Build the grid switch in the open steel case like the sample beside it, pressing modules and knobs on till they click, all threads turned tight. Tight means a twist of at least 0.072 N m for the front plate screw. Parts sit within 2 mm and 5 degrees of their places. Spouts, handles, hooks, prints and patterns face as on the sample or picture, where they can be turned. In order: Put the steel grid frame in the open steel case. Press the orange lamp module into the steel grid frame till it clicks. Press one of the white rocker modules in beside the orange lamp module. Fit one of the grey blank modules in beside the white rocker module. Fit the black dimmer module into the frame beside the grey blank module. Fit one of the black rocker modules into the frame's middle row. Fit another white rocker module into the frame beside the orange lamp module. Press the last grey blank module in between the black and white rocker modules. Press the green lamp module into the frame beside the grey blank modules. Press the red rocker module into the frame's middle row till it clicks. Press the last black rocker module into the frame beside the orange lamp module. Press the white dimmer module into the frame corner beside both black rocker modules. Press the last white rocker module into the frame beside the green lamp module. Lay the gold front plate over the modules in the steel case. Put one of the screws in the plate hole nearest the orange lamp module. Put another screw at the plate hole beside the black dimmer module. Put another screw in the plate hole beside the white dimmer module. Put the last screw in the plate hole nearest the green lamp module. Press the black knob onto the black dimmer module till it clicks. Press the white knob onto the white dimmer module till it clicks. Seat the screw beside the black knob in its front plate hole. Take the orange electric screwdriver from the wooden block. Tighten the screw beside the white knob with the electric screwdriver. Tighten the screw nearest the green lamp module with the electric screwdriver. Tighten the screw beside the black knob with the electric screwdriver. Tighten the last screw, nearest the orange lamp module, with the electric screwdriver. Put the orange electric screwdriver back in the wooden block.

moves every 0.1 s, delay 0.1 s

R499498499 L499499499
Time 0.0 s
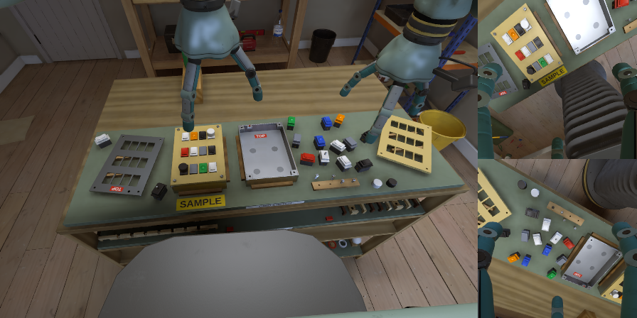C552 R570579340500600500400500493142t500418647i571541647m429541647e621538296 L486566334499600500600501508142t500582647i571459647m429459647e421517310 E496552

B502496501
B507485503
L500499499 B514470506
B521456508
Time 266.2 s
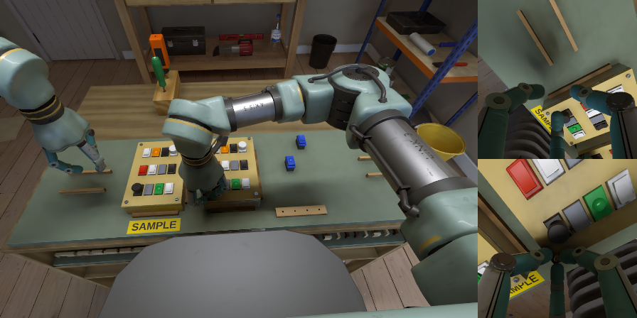C552 R479625316500600500553500415019t500482646i515508645m485509645e548560327 L411608327500600500493500600037t500527646i523486647m477486647e366546273 E496552

R501480499
R501479499
R501484499
hold
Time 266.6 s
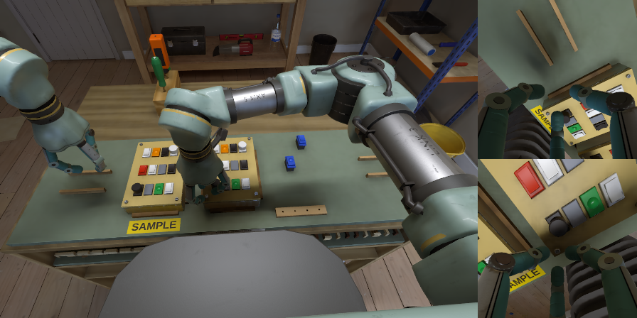C552 R479619316500600500553500415024t500480646i517510646m483510646e548556328 L411608327500600500493500600037t500527646i523486647m477486647e366546273 E496552

hold
hold
hold
R510491501t500495500i504502500m496502500
R521485503t500493500i506504500m494503500
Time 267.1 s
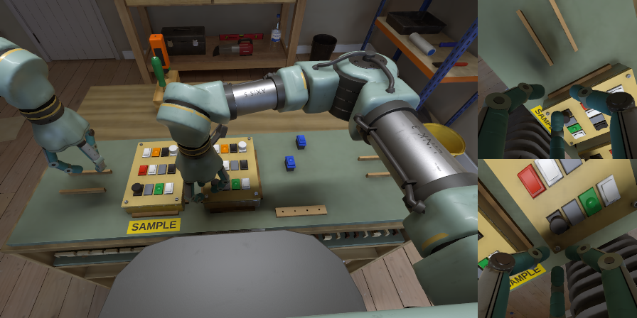C552 R479618316500600500553500415026t500479646i518510646m482511647e548556328 L411608327500600500493500600037t500527646i523486647m477486647e366546273 E496552

R540483508
R556486512
R568491514
R573493515
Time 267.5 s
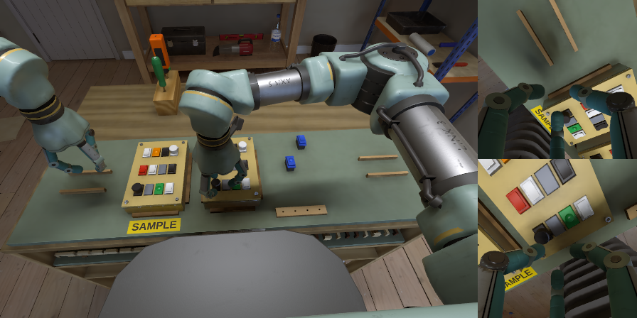C552 R493614319500600500552500415037t500473646i523514646m477513647e562552327 L411608327500600500493500600037t500527646i523486647m477486647e366546273 E496552

R575494515e574497485
R575494516e573496480 Le501501501
R575494516
R574494516
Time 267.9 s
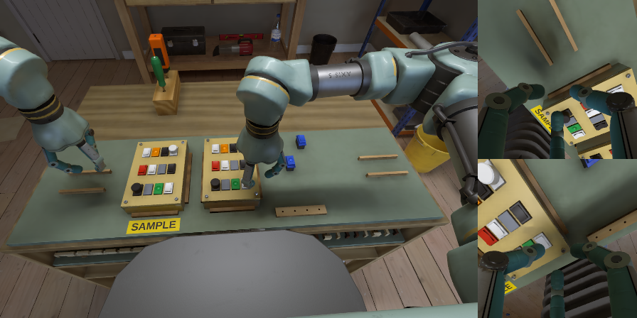C552 R515611325500600500553500415038t500473646i523514646m477513647e585549322 L410607327500600500493500600037t500527646i523486647m477487647e365545273 E496552

R574493516
R574494516
R575494516
R575494516
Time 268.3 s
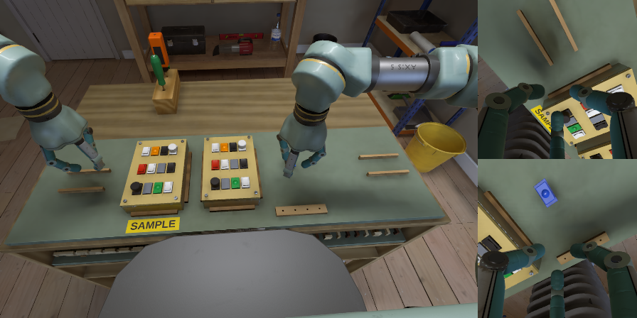C552 R534610330500600500553500415038t500473646i523514646m477513647e600547315 L410607327500600500493500600037t500527646i523486647m477486647e365544273 E496552

R575494516
R574494516
R571494515
R567495514
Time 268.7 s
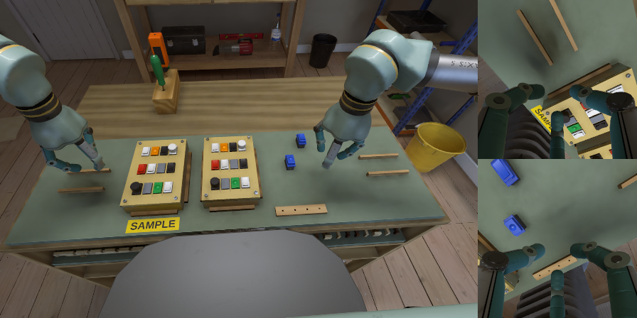C552 R559608336500600500553500415038t500473646i523514646m477513647e619545299 L410606327500600500493500600037t500527646i523486647m477486647e365544273 E496552

R555495511
R542497508
R526497505
hold
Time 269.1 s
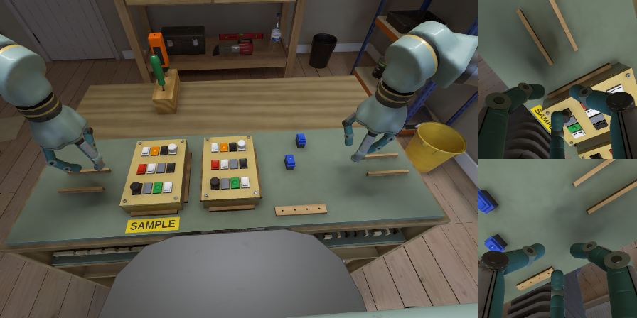C552 R573607339500600500553500415038t500473646i523514646m477513647e625544292 L410606327500600500493500600037t500527646i523486647m477486647e365544273 E496552

hold
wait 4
R499499498
R498499498
hold
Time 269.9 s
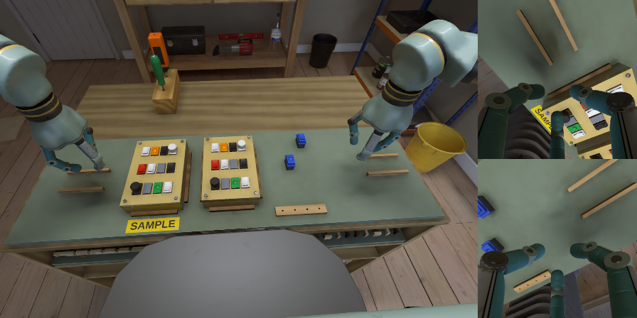C552 R575607339500600500553500415038t500473646i523514646m477513647e626544291 L410607327500600500493500600037t500527646i523486647m477486647e365544273 E496552

hold
hold
hold
B500501498
B498502493
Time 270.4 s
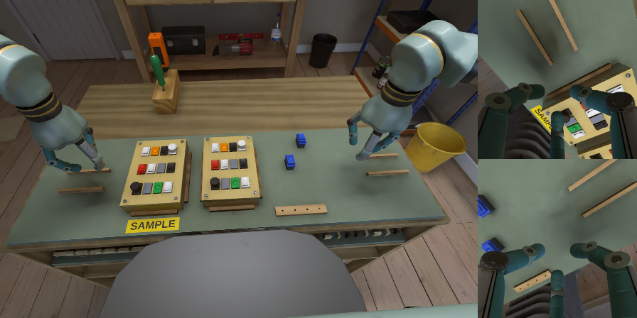C552 R575607339500600500553500415038t500473646i523514646m477513647e626544291 L410607327500600500493500600037t500527646i523486647m477486647e365544273 E496552

B496505485
B494508476
B492512467
B490515460
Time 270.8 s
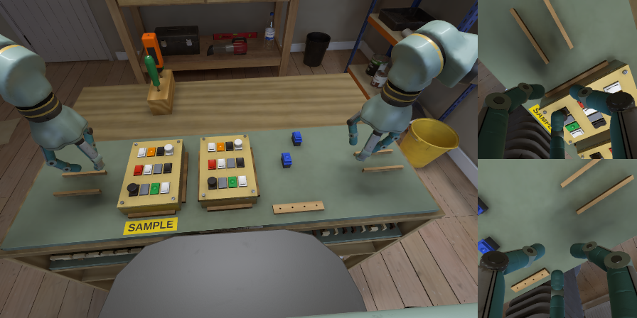C552 R575607339500600500553500415038t500473646i523514646m477513647e626544289 L410606327500600500493500600037t500527646i523486647m477486647e365544273 E496552

R499498499 B488517452
B487519445
B485522438
B484525432
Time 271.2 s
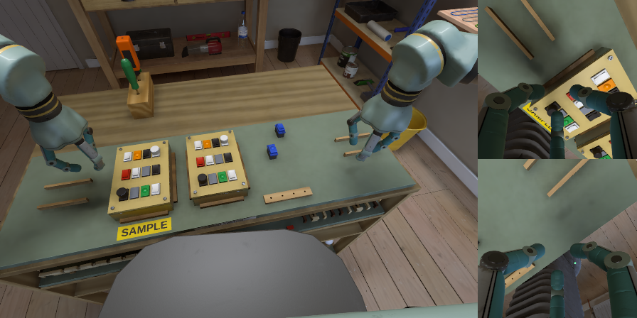C552 R575607339500600500553500415038t500473646i523514646m477513647e626544287 L410606327500600500493500600037t500527646i523486647m477486647e365544275 E496552

B483527426
B482528421
B481530417
B481531414
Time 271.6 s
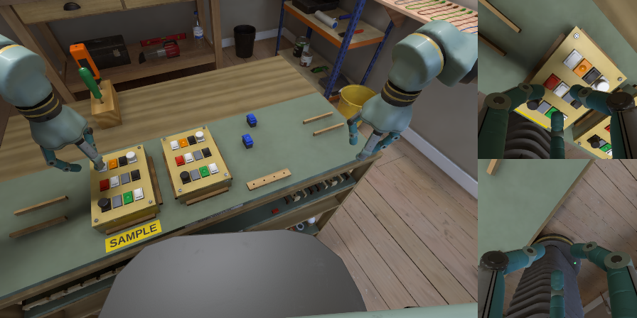C552 R575607339500600500553500415038t500473646i523514646m477513647e627544286 L410606327500600500493500600037t500527646i523486647m477486647e365544275 E496552

B480532412
B480533410
B479533409
B480533408
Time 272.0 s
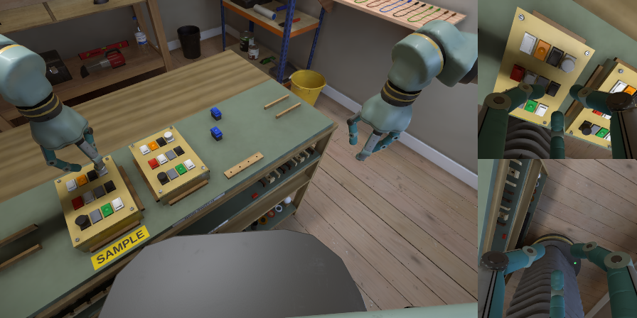C552 R575607339500600500553500415038t500473646i523514646m477513647e626544286 L410606327500600500493500600037t500527646i523486647m477486647e365544276 E496552

B479533409
B480533411
B480531414
B481530417
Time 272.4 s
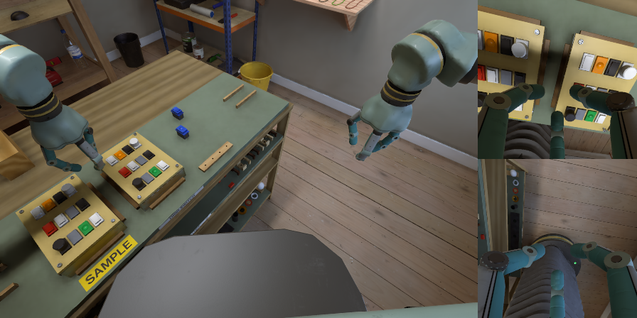C552 R575607339500600500553500415038t500473646i523514646m477513647e626544291 L410606327500600500493500600037t500527646i523486647m477487647e365544273 E496552

B482529420
B483527425
B484525431
B485522437
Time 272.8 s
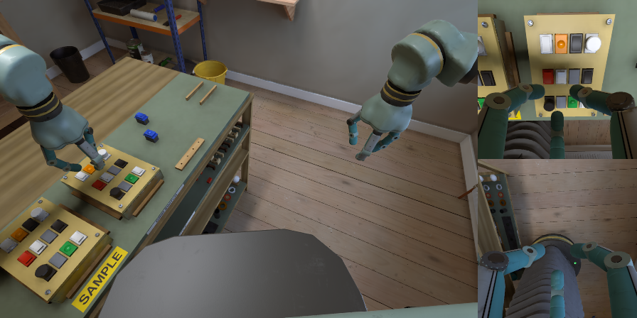C552 R575607340500600500553500415038t500473646i523514646m477513647e627544288 L410607327500600500493500600037t500527646i523486647m477486647e365544275 E496552

B487520443
B488517450
B490515458
B492512466
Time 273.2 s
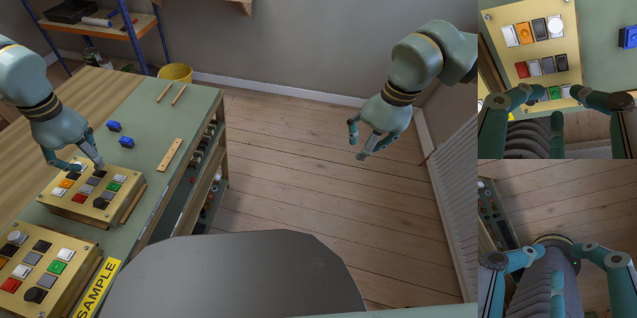C552 R575607340500600500553500415038t500473646i523514646m477513647e626544289 L410607327500600500493500600037t500527646i523486647m477487647e365544274 E496552

B494509474
B495506482
B497503491
hold
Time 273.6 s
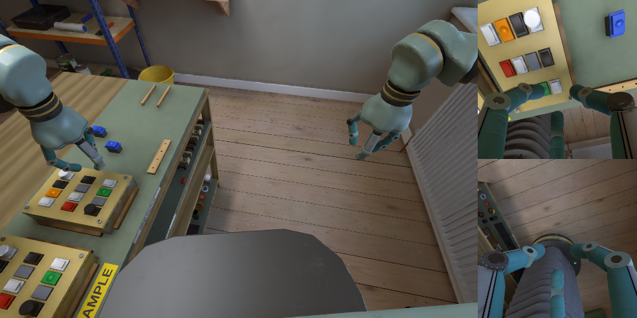C552 R575607340500600500553500415038t500473646i523514646m477513647e626544291 L410607327500600500493500600037t500527646i523486647m477487647e365544273 E496552

hold
hold
hold
hold
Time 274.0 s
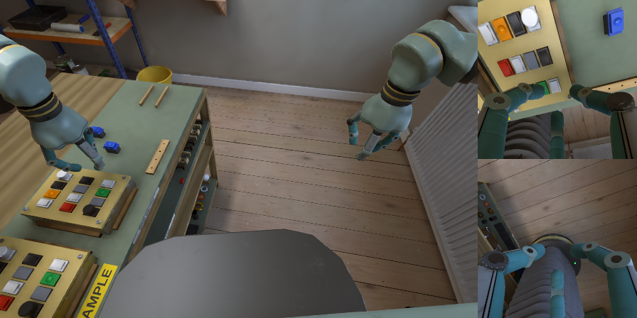C552 R575607339500600500553500415038t500473646i523514646m477513647e626544291 L410607327500600500493500600037t500527646i523486647m477486647e365544273 E496552

hold
E512498
E538494
E573488
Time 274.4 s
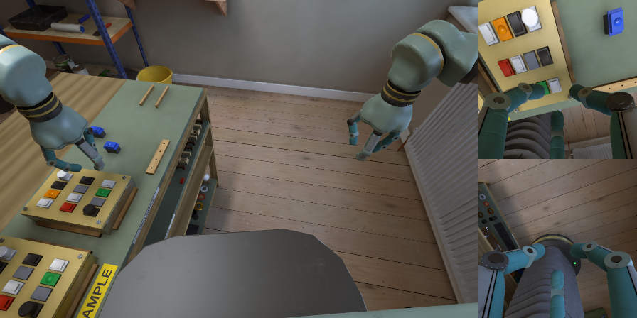C552 R576607338500600500551500414038t500473646i523514646m477513647e627544289 L412607328500600500494500600037t500527646i523486647m477486647e366545275 E497552

E604483
E621481
E619481
E597485
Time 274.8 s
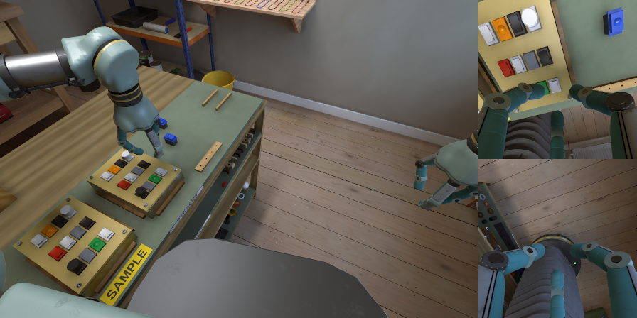C548 R613608299500600500514500401038t500473646i523514646m477513647e640546234 L457608354500600500533500594037t500527646i523486647m477486647e394546322 E520548

E562490
hold
hold
hold
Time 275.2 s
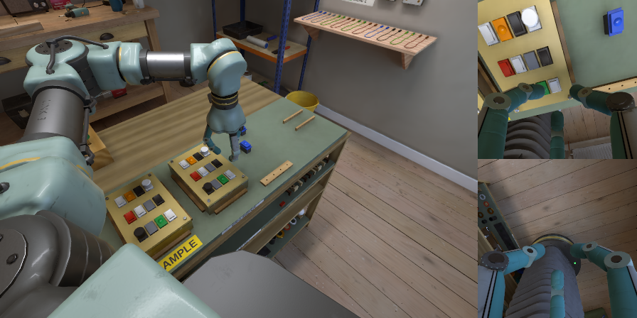C546 R628609266500600500487500401038t500473646i523514646m477513647e637547196 L492609360500600500557500582037t500527646i523486647m477486647e423547346 E535546

hold
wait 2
L499485499t500506500i505498500m495497500
L497470500t500511500i510495500m490495500
L490455503i509495500m491495500
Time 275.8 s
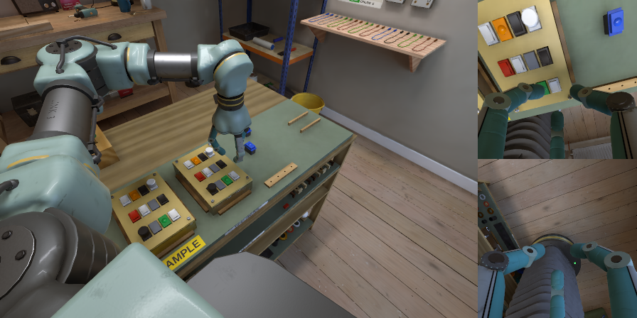C546 R628609265500600500486500401038t500473646i523514646m477513647e637547195 L493608360500600500558500582043t500530646i526485647m475485647e424546346 E536546

L481448506501498500500t500506500
L467452510502491500500
L454460515503484500500
L441472519504478499500
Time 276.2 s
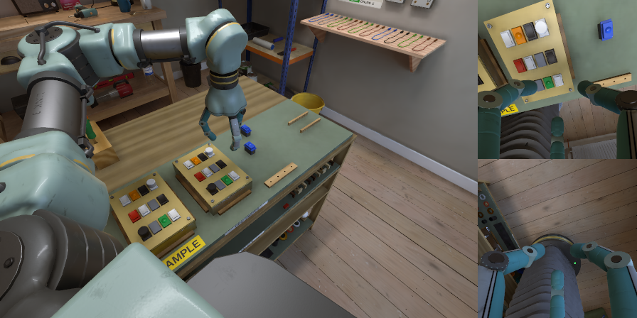C546 R628609265500600500486500401038t500473646i523514646m477513647e637547195 L489595361500600501556499583059t500538646i533481647m467481647e420541344 E536546

L432482523505476499500
L427490524506476499500
L424493525506476500500
L424495525506476500500
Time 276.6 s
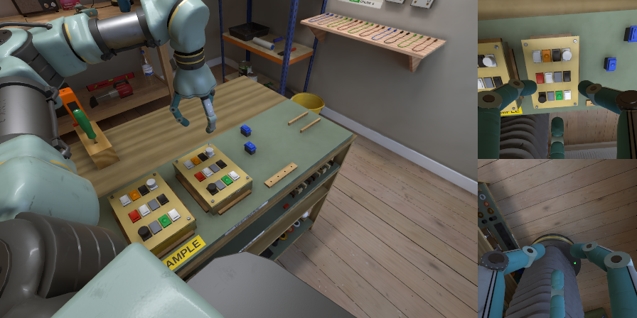C546 R628609265500600500486500401038t500473646i523514646m477513647e637547195 L471588368501600505536495593060t500538646i533481647m467481647e406541337 E536546

L424494526505476500500
L424495526505476500500
L424494526505476500500
L424495525506476500500
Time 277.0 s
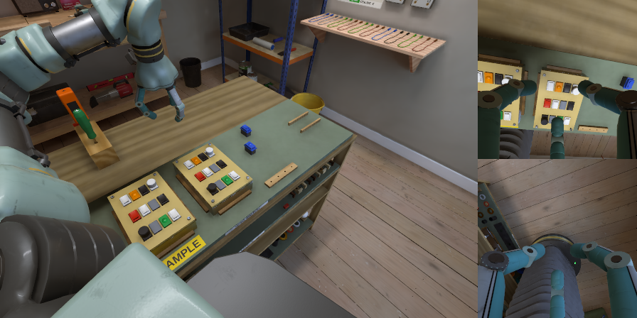C546 R628609265500600500486500401038t500473646i523514646m477513647e637547195 L445586377499599511508489599060t500538646i533481647m467481647e392547326 E536546

L425494525506475500500
L424495525506475500500
L425494525506476500500
L425494525506476499500
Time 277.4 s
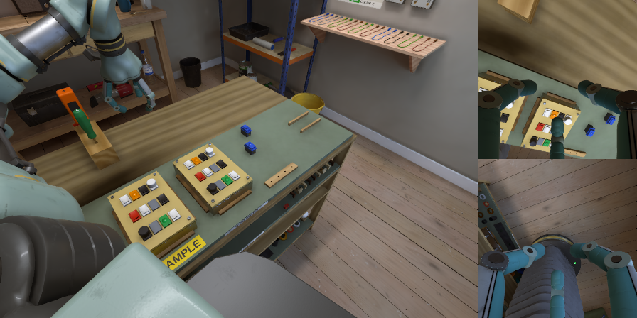C546 R628609265500600500486500401038t500473646i523514646m477513647e637547195 L422585385496599516482483597060t500538646i533481647m467481647e387551320 E536546

L425494525506476500500
L424494525506476500500
L425494525506476500500
L425494525506476500500
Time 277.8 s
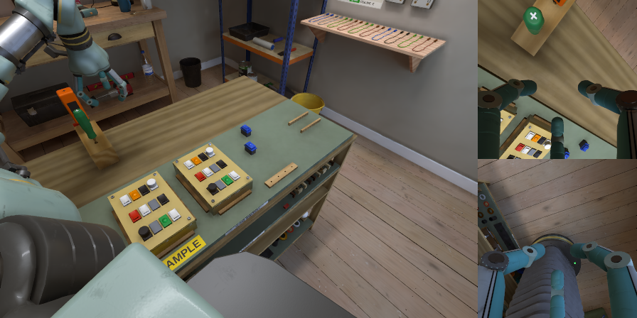C546 R628609265500600500486500401038t500473646i523514646m477513647e637547195 L399584393492598520459478588060t500538646i533481647m467481647e385551318 E536546

L426494525506476500500
L428494524505476500500
L433494522505478500500
L446495518504482500500e523481520
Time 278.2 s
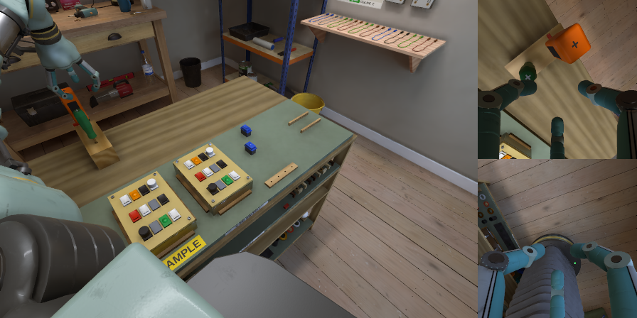C546 R628609265500600500486500401038t500473646i523514646m477513647e637547195 L376583401488597523438474574060t500538646i533481647m467481647e389548322 E536546

L460496513504487500500
L476496508503492501500
hold
hold
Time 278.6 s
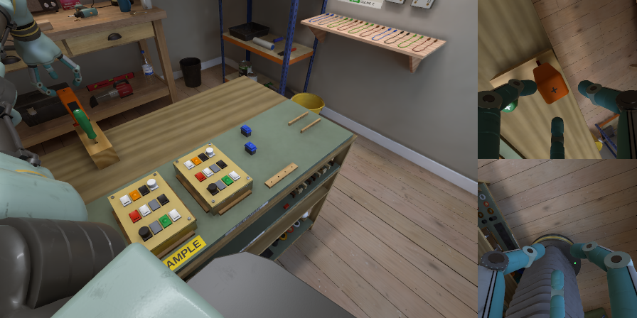C546 R628610265500600500486500401038t500473646i523514646m477513647e637547195 L364583405485596524428473564060t500538646i533481647m467481647e394544326 E536546

hold
hold
hold
hold
L500507499500499499500
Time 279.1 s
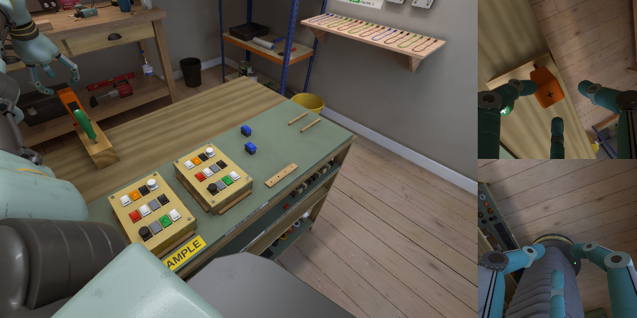C546 R628610265500600500486500401038t500473646i523514646m477513647e637547195 L363582406484596524428472563060t500538646i533481647m467481647e394544327 E536546

L500518500499498498500
L500533500
L500543499
L500549499
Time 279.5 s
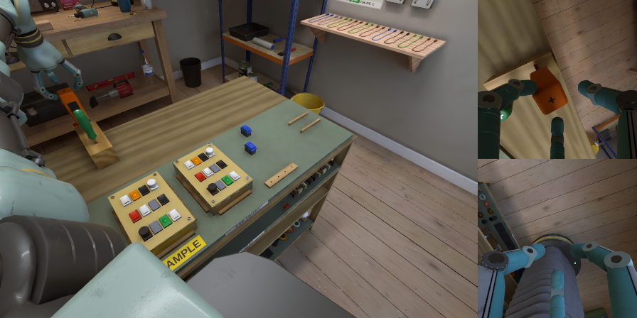C546 R628610265500600500486500401038t500473646i523514646m477513647e637547195 L363590406485596523426473562060t500538646i533481647m467481647e394547327 E536546

L500550498
L500543498
L501534498
L501525498
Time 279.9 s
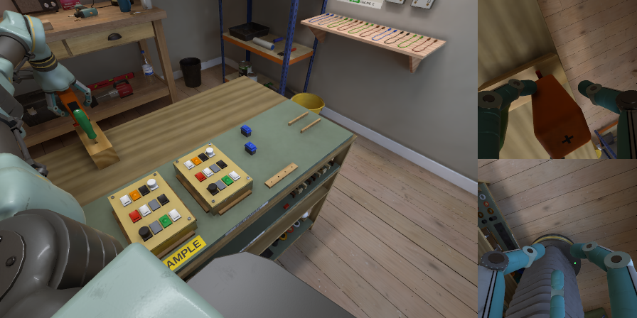C546 R628609265500600500486500401038t500473646i523514646m477513647e637547195 L363605406485596523426473562060t500538646i533481647m467481647e392551325 E536546

L501518498
L500511498
L500505498
hold
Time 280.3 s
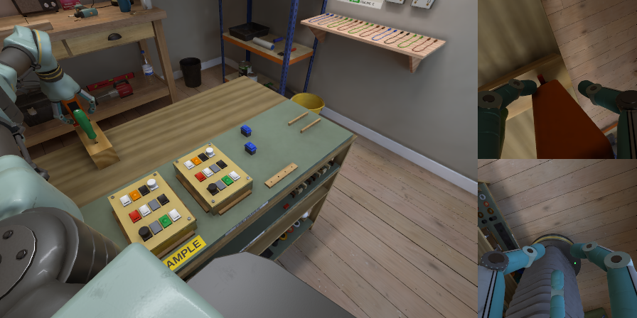C546 R628610265500600500486500401038t500473646i523514646m477513647e637547195 L363610406485596523426473562060t500538646i533481647m467481647e391553324 E536546

Lt500496500i496502500m504502500
Lt500500501
Lt500501500i496502500m504502500
Li499501500m504503500
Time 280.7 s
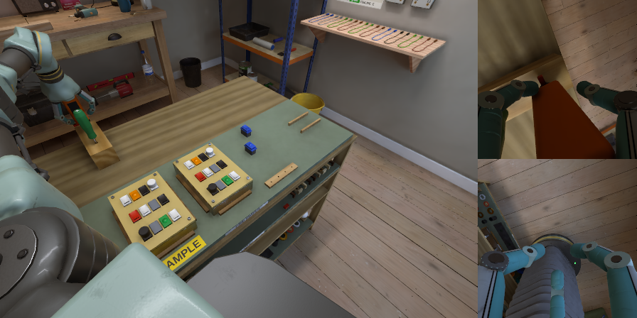C546 R628610265500600500486500401038t500473646i523514646m477513647e637547195 L363610406485596523426473562055t500537647i531482647m470483647e391553324 E536546

Lm504503500
Lm504502500
Lm505502500
Lt500495499i493503498m506503498
Lt500486496i482510493m515509493
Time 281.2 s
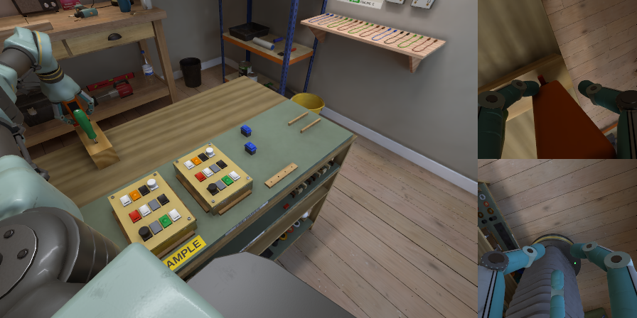C546 R628610265500600500486500401038t500473646i523514646m477513647e637547195 L363610406485596523426473562052t500537646i530483647m474485647e391553324 E536546

Lt500479494i473515488m524514487
Lt500484494i472515486m527514485
Lt500493498i472515486m529513484
Lt500496499i471514486m530512484
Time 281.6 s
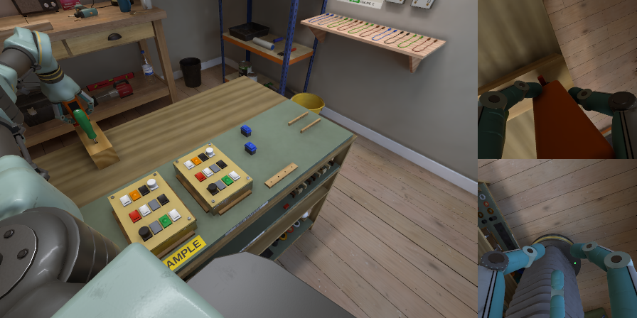C546 R628610265500600500486500401038t500473646i523514646m477513647e637547195 L363610406485596523426474562039t500523643i527485646m475488646e391553325 E536546

hold
L500495499i471513486m531511484
L500486499i470512486m531510484
L500473499
L500461499t500496499i470511485m531509484
L500454498i469511485m531508484
